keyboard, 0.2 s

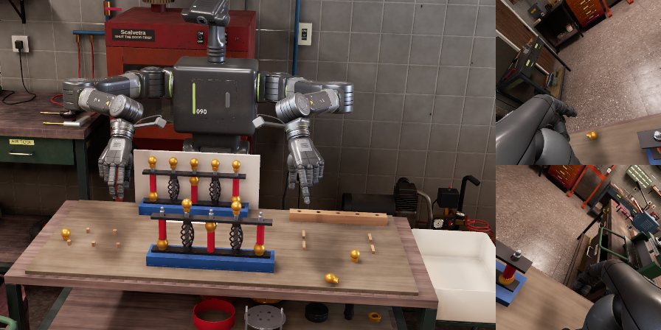R -322 679 1587, 0 100 -6, -13 -6 -99, 56, tips 15 11 125, 24 82 126, 6 82 126, -10 40 66, -22 39 59. L 150 645 1521, 1 100 -4, -30 4 95, 64, tips 15 7 125, 17 -102 125, 6 -42 76, -10 -40 65, -21 -39 59. Base. Camera 1755, 1 35 94, 100 -3 0

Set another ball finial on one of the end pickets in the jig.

L> z7 thumb 0 1 -1
